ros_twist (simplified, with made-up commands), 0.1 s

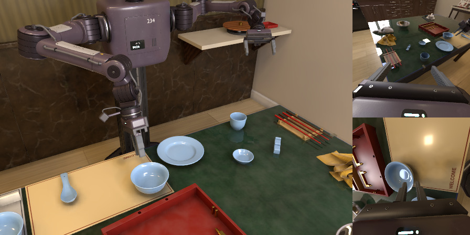R 572 -220 92, 39 1 -92, -92 -1 -39, 23. L 350 481 250, 74 -46 -50, -54 -84 -3, 110. Base. Camera 1293 -482 695, -74 41 -53, 48 87 0

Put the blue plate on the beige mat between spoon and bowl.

right_twist: {linear: {x: -0.026, y: 0.021, z: 0.035}, angular: {x: 0.17, y: -0.19, z: 0.33}}
right_gripper: {position: 0.062}
left_twist: {linear: {x: 0.000, y: 0.000, z: 0.000}, angular: {x: 0.00, y: 0.00, z: 0.00}}
left_gripper: {position: 0.110}
cmd_vel: {linear: {x: 0.000, y: 0.000}, angular: {z: 0.00}}
